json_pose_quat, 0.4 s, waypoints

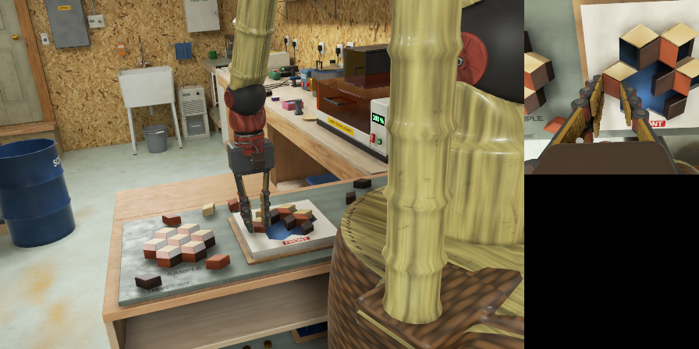R 538 7 61, 0 0 -100, -30 -95 0, 24. Base. Camera -221 449 499, 80 -49 -35, -55 -83 -7
{"arm": {"position": [0.538, 0.007, 0.061], "rotation": [0.001, 0.988, -0.153, -0.001], "gripper": 0.024}, "base": [0.000, 0.000, 0.000]}

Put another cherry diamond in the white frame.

{"arm": {"position": [0.538, 0.008, 0.060], "gripper": 0.039}}
